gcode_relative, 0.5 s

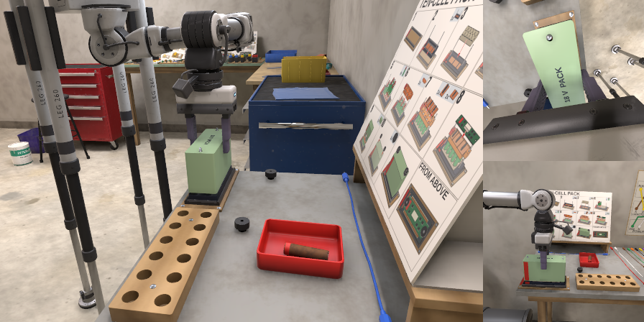R 718 -4 97, 0 0 -100, -76 -65 0, 57. Camera 1273 -373 327, -72 59 -37, 64 77 -3

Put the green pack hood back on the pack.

G91 G1 X0.9 Y0.1 Z-3.6 A0.0 B0.0 C0.0 S67.8
